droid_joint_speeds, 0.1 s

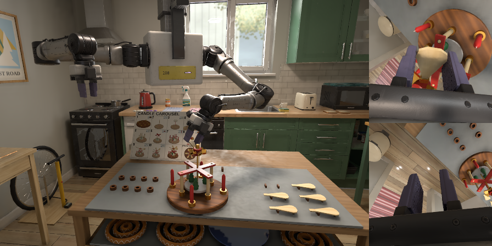R joints 80 91 -78 130 92 -91 10, 340 -431 1287, 1 0 -100, -48 87 0, 28. L joints 53 24 -82 106 63 -63 81, 409 -43 1078, -3 -49 -87, -7 87 -49, 41. Torso joints 590. Base. Camera 1216 -350 1360, -92 31 -23, 33 95 -1

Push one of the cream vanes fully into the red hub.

[0.00, 0.01, 0.00, 0.00, 0.01, -0.01, 0.00, 0.70, 0.02, -0.02, -0.01, -0.06, 0.04, 0.02, -0.04, 0.67, -0.003, 0.000, 0.000, 0.00]
